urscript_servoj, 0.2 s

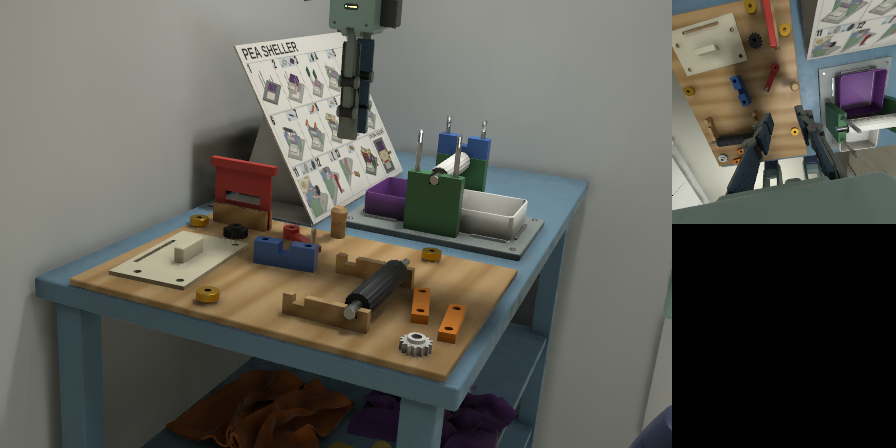R joints 11 24 8 96 -4 60 -7, 528 -38 1054, 0 0 -100, 10 -100 0, 40. Torso joints 390. Base. Camera 116 995 1262, 36 -88 -31, -91 -40 6
servoj([0.1845, 0.4265, 0.1396, 1.6704, -0.0663, 1.0488, -0.1214])
rq_move(181)
set_torso([0.390])
set_base([0.000, 0.000, 0.0000])

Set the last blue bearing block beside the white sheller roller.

servoj([0.0949, 0.4737, 0.1575, 1.6244, -0.0801, 1.0480, -0.0305])
